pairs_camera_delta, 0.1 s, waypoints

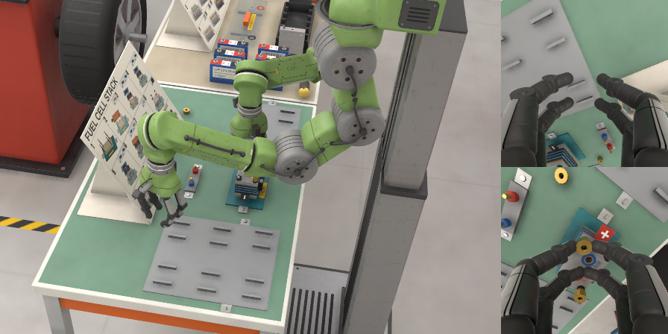R -9 -27 1815, -4 74 67, 91 -25 34, 14, tips 19 -15 146, 18 15 146, -18 4 142, -18 -7 142. L -210 110 1628, -7 74 67, -83 -42 37, 28, tips 18 22 147, 18 -22 147, -18 -22 147, -18 22 146. Base. Camera 1296, 5 -74 -67

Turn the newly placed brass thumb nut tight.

R: position x=-14 y=+0 z=-1 rotation rx=-2.0 ry=+33.8 rz=+31.3 grip=-14 thumb thumb_x=+0 thumb_y=+16 thumb_z=-7 index index_x=+0 index_y=-23 index_z=-10 middle middle_x=+0 middle_y=-12 middle_z=-6 ring ring_x=+0 ring_y=+12 ring_z=-5 | L: position x=+0 y=+0 z=+0 rotation rx=+0.0 ry=+0.0 rz=+0.0 grip=+1 thumb thumb_x=+0 thumb_y=+0 thumb_z=+1 index index_x=+0 index_y=+0 index_z=+0 middle middle_x=+0 middle_y=+0 middle_z=+0 ring ring_x=+0 ring_y=+0 ring_z=+0 | base forward=+0 left=+0 turn_left=+0.0
